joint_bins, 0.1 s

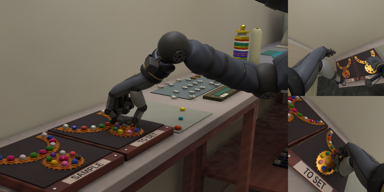R joints 50 26 -49 97 26 -85 47, 611 -117 24, 1 1 -100, 100 0 1, 0, tips 17 40 104, 20 51 105, 6 44 67, -10 41 60, -21 41 54. L joints 108 11 -70 71 67 -99 55, 607 11 366, 0 0 -100, -100 0 0, 96, tips 15 12 123, 21 -106 124, 4 -106 125, -13 -107 122, -28 -104 102. Torso joints 666. Camera 264 829 360, 29 -92 -25, -95 -31 4

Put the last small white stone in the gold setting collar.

131 127 128 124 135 133 116 0 128 128 128 128 128 128 128 128 127 127 129 127 128 129 127 128 129 128 129 128 127 129 255 128 128 128 128 128 128 128 128 128 128 128 128 128 128 128 128
